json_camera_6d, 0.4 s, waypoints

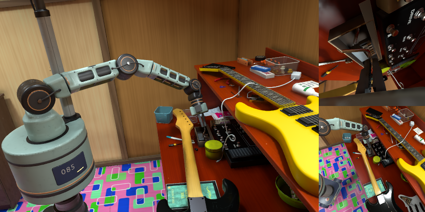R 236 119 1267, 26 95 -17, 93 -30 -22, 4. Camera 704, -10 -91 -41
{"arm": {"position": [0.236, 0.119, 1.267], "rotation": [0.263, 0.103, 0.959, 0.929, -0.296, -0.223], "gripper": 0.004}}

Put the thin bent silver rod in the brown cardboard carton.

{"arm": {"position": [0.236, 0.118, 1.272], "rotation": [0.263, 0.101, 0.959, 0.928, -0.297, -0.224], "gripper": 0.000}}
